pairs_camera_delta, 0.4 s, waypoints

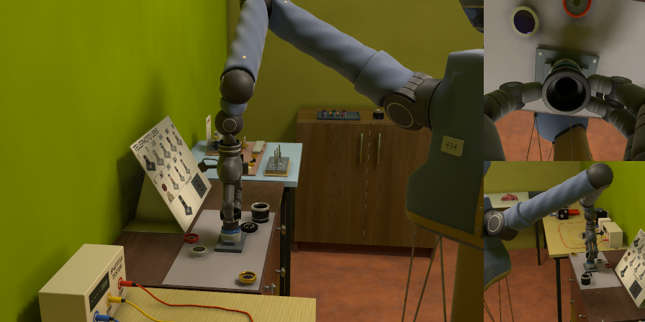R -31 150 1524, 1 96 29, 7 -29 95, 50, tips 0 -36 164, 15 36 165, -15 36 165. Base. Camera 670, -1 -96 -29

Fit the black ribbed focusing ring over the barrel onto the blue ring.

position x=+0 y=+21 z=+6 rotation rx=-0.1 ry=+0.0 rz=+0.0 grip=-15 thumb thumb_x=+0 thumb_y=+3 thumb_z=-1 index index_x=+0 index_y=-3 index_z=-1 middle middle_x=+0 middle_y=-2 middle_z=-1 | base forward=+0 left=+0 turn_left=+0.0
